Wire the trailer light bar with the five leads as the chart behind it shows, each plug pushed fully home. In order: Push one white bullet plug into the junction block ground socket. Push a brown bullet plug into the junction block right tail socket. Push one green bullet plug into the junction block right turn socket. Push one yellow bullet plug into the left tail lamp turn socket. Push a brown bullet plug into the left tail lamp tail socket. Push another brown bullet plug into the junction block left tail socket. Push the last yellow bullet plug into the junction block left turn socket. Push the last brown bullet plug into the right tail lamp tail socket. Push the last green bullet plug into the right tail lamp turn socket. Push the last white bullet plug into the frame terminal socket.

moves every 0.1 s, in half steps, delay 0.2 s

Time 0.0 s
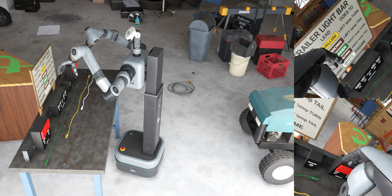C534 R379770785500600501405500532096t517487622i529606624m506607625r482607621e437748855 L373753688500600500595500469096t517513622i529394623m506393625r482393621e452766647

hold
Rm500498500
Rm500481499r501490501
Rm500456486r504458495
Ri500499500m500445464r505437468
Rm500459457r504449449
Rm500482469r501477454
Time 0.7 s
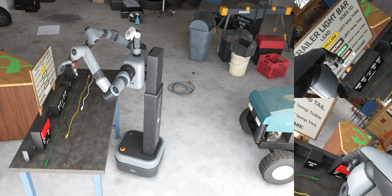C534 R379770785500600501405500532085t517487622i529606624m506573617r485577620e437748855 L373753688500600500595500469096t517513622i529394623m506393625r482393621e452766647

hold
Rm500499494
Rm500500496r500500498
Rm500500497 Lm500502500
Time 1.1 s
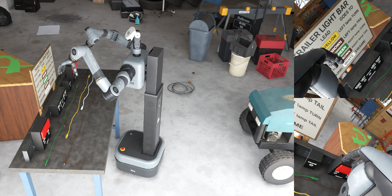C534 R379770785500600501405500532071t517487622i529605624m506544579r487540568e437748855 L373753688500600500595500469096t517513622i529394623m506393625r482393621e452766647

Lm500519499r501511502
Lm500544486r504542495
Li500501500m500555464r505563468
Lm500541458r504551450
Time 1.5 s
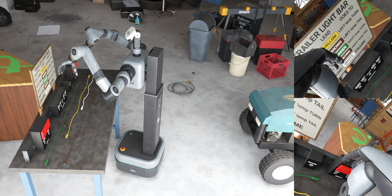C534 R379770785500600501405500532071t517487622i529605624m506544575r487540567e437748855 L373753688500600500595500469096t517513622i529394623m506406624r483400622e452766647

Lm500518469r501523457
hold
Lm500502494r500501493
Lm500500496r500500495
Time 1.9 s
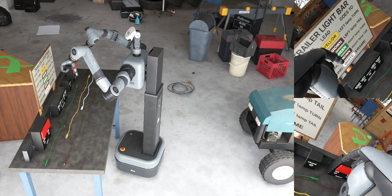C534 R379770785500600501405500532071t517487622i529605624m506544575r487540567e437748855 L373753688500600500595500469071t517513622i529395624m506456580r487460573e452766647

R500496500 L500496500
R500488500e500488500 L500488500e500488500
R500476500e500476500 L502476500e500476500
R502466500e500466500 L502464500e500466500
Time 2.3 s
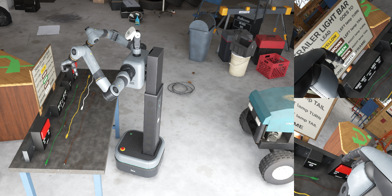C534 R379769785500600501405500532071t517487622i529605624m506544575r487540567e437747855 L373752688500600500595500469071t517513622i529395624m506456576r487460567e452766647

R502456500e500460500 L502456500e498458502
R502448500e500454498 L500450500e498452502
R500454500e500456500 L500454500e498456500
R500458500e500458500 L500456500e500458500
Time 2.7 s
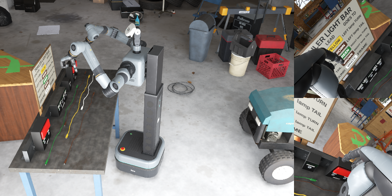C534 R379761785500600501405500532071t517487622i529605624m506544575r487540567e437740855 L373743688500600500595500469071t517513622i529395624m506456575r487460567e452759647

R500458500e500458500 L500458500e500458500
R500458500e500458500 L500458500e500458500
R500458500e500458500 L502458500e500458500
R500458500e500458500 L502458500e500458500
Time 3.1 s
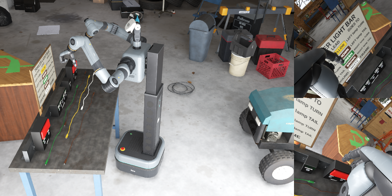C534 R379751785500600501405500532071t517487622i529605624m506544575r487540567e438731855 L373734688500600500595500469071t517513622i529395624m506456575r487460567e451749648

R500458500e500458500 L500460502e500458500
R500460500e500460500 L500460502e500458500
R500462500e500460502 L500460500e500460500
R502460502e500458502 L500458500e500460500
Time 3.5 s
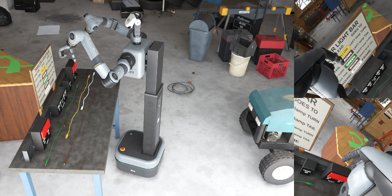C534 R379742785500600501405500532071t517487622i529605624m506544575r487540567e438721855 L373724688500600500595500469071t517513622i529395624m506456575r487460567e451740648

R502456502e500456502 L500456500e500458500
R500456500e500456500 L502456500e500456500
R500458500e500458500 L502458500e502458500
R500464500e500462500 L500464500e502462498
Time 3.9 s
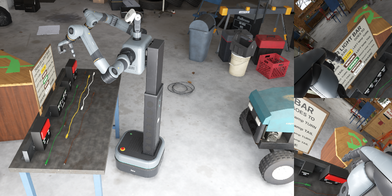C534 R379733785500600501405500532071t517487622i529605624m506544575r487540567e438712855 L373715688500600500595500469071t517513622i529395624m506456575r487460567e451731648

R500474500e500468502 L500474500e504470499
R500488500 L500488500
hold
hold
